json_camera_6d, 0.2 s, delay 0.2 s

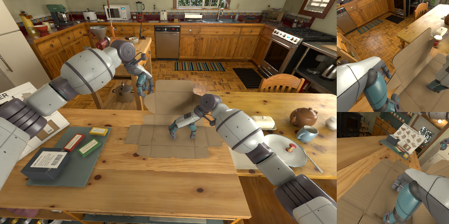R 82 133 797, -1 75 66, -100 -3 3, 80, tips 21 7 153, 29 108 155, 6 108 154. L -117 -91 773, 9 96 28, -35 30 -89, 34, tips 23 -20 138, 23 -95 140, 8 -54 93. Base. Head 9 41. Camera 646, 0 -75 -66
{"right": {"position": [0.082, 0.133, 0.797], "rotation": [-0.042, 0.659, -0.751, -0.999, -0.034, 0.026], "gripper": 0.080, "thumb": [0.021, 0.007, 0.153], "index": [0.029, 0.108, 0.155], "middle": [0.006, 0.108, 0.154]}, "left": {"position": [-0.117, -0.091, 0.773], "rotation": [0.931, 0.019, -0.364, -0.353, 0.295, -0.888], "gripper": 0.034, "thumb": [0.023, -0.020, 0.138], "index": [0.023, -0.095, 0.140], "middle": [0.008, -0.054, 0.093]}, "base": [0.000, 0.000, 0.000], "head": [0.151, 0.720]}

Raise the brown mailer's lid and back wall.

{"right": {"position": [0.094, 0.145, 0.808], "rotation": [-0.114, 0.642, -0.758, -0.993, -0.087, 0.076], "gripper": 0.075, "thumb": [0.020, 0.014, 0.153], "index": [0.030, 0.109, 0.155], "middle": [0.006, 0.111, 0.156]}, "left": {"position": [-0.123, -0.116, 0.852], "rotation": [0.913, -0.038, -0.407, -0.377, 0.306, -0.874], "gripper": 0.033, "thumb": [0.023, -0.020, 0.138], "index": [0.024, -0.094, 0.140], "middle": [0.009, -0.055, 0.094]}, "base": [0.000, 0.000, 0.001], "head": [0.151, 0.720]}
